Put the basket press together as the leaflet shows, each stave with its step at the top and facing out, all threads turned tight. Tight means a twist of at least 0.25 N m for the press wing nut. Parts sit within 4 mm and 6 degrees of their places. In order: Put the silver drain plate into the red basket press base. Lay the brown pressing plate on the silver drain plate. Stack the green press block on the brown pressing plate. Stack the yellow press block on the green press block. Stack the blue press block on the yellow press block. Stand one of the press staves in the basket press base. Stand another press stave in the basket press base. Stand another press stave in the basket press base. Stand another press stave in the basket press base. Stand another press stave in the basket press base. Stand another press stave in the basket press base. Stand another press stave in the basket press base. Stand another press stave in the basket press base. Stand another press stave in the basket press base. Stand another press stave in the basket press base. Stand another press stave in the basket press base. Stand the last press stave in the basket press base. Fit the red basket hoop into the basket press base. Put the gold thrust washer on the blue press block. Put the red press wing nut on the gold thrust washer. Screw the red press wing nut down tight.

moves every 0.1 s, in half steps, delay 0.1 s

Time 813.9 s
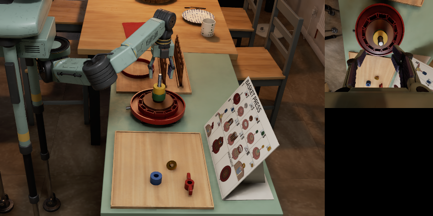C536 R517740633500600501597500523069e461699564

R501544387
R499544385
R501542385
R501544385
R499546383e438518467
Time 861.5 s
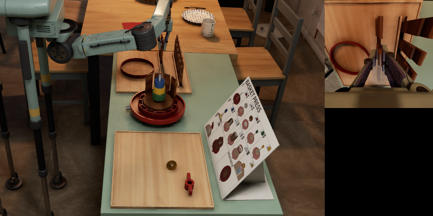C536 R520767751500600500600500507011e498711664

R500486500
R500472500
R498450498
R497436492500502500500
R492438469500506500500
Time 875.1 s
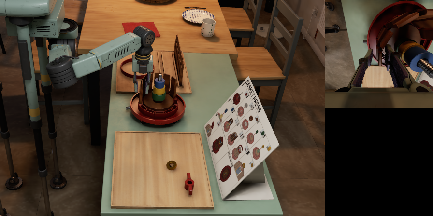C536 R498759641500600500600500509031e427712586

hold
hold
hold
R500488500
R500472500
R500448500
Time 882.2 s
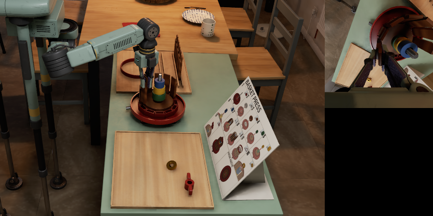C536 R502747631500600500582500558011e424703588

hold
R498510500
R498522502
R500530502
R500532500
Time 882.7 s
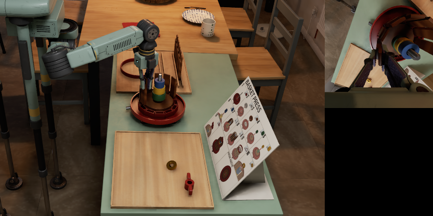C536 R501750631500600500582500558011e424705588

R500532500
R500530500
R500526502
R500522500
R498514500
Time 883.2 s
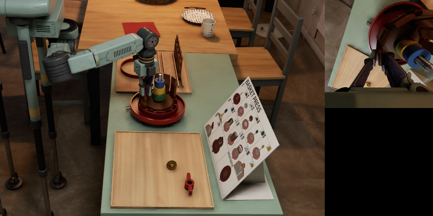C536 R502758631501600499582500558011e424708586

R500506500502500500520
hold
hold
R500498500
hold
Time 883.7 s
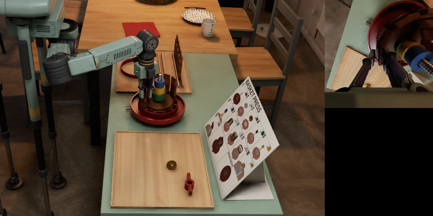C536 R502759631500600500582500558025e424709586

hold
hold
hold
hold
hold
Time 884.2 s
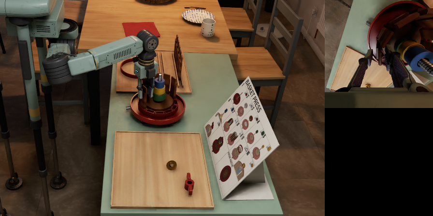C536 R502759631500600500582500558031e424709586

hold
R500488500
R500472500
R500448500
R500426500
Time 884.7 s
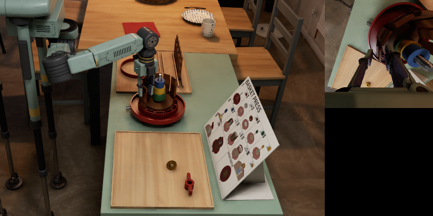C536 R501753631500600500582500558031e424706587

R500410502
R501406504e507450521
R510420519500502502500e523460521
R519446539500508502500e542474520
R534478565500514500500e566488521
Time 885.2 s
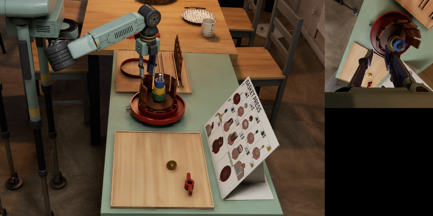C536 R503732635500600500583500556031e428696592

R545500587500516500500e579486529
R549518599500518500500e582482539
R551526602500520500500e581486543
R551530604500520498500e595512543
R553532604500520498500e595516547
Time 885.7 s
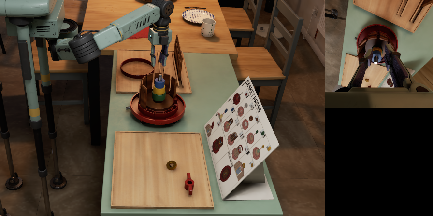C536 R517736662500600500592500540031e452694602

R553534602500520498500
R553534604502520498500e587514562
R551534604502520498500e588530564
R552536606500520498500e581524573
R553534604500520498500
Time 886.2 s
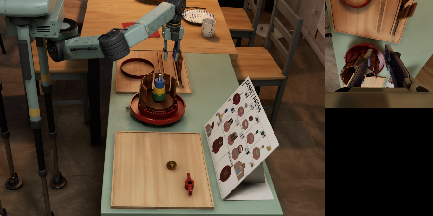C536 R531745689499600500597501522031e476698620

R551532600500520498500
R545528589502518498500
R537524573502514498500
R526518550500510498500
R516512528500506498500
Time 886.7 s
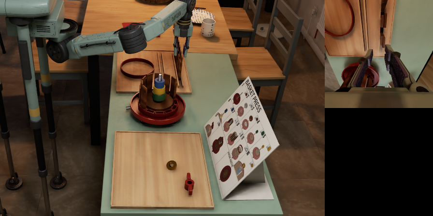C536 R541751711499600499600501508031e488701639

R509506511
hold
R500500500
hold
R500502500
R502508500
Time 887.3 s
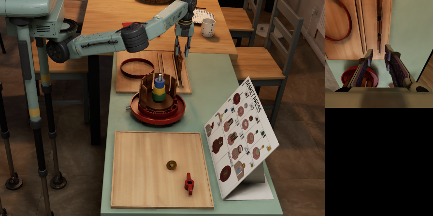C536 R542752713500600500600500507031e489701641

R502518500
R502530500
R500540500
R500544500
R500544500
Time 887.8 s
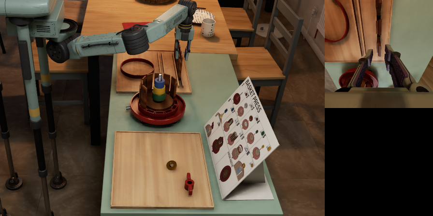C536 R543760713500600500600500507031e490705640

R500532500
R500522502500500500469
R500514502
hold
hold
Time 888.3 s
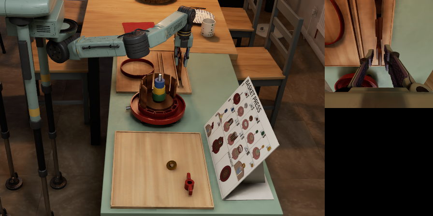C536 R543767713500600500600500507020e491708639

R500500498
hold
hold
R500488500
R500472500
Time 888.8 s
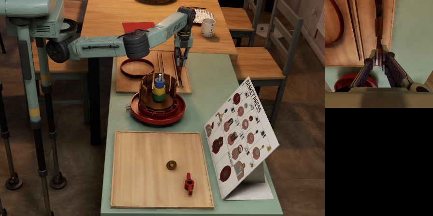C536 R543766713500600500600500507011e491707639

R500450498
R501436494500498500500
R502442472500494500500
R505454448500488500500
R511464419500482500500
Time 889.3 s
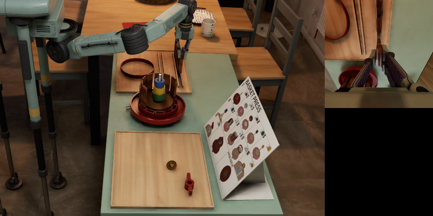C536 R543753709500600500599500510012e487701636

R512470397500476500500
R511478386500474500500
R513482385500472502500
R514490383498472502500
R514496381498472500500
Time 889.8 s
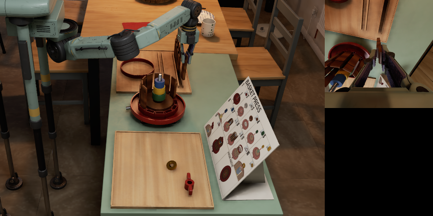C536 R546746680500600501594500533011e478702620

R512500379500470500500
R512500381500472500500
R512500381498472500500
R508500380498470500500
R493500384498470500500
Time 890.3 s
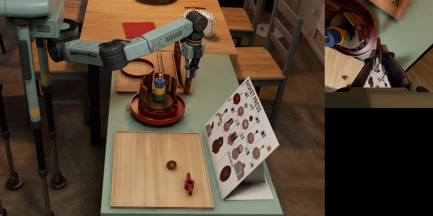C536 R549746646500600501582500558011e469706608

R477500386498472500500
R454500393500472500500
R432500402500470500500
R416500420500470500500
R405500437500472502500e399480456
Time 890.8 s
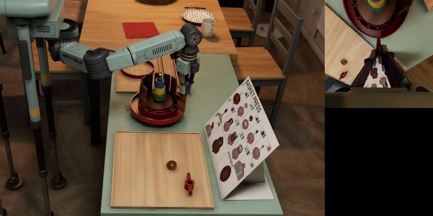C536 R538746618501600500562499578011e450709594

R409500470500476502500e407472469
R414500497500480502500
R435502522500484502500
R454504540500490502500
R465502552502492502500
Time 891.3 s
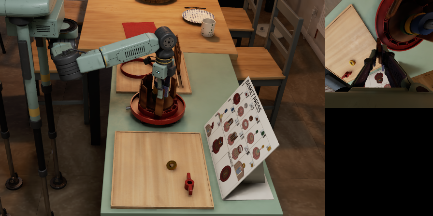C536 R516746615501600500546500589011e431706589

R469502550502494502500
R479502540502496500500
R486502528500496500500
R492502515
hold
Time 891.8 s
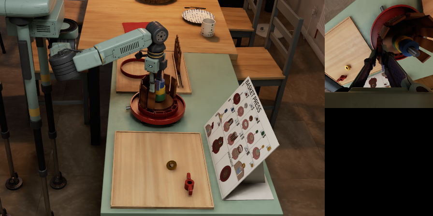C536 R510747625500600500542500591011e430706588

hold
hold
R502504502
R501508504
R500510502
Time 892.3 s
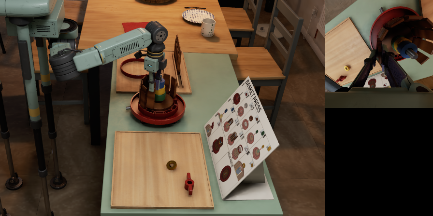C536 R510747626500600500542500591011e430706588

R500510500
hold
hold
hold
R500500500
R500504500
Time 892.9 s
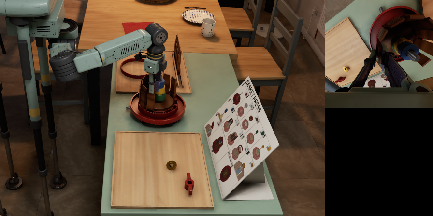C536 R510749626500600500542500591011e430707588

R500508500
R500510500
R500510500
R500510502
R500510502
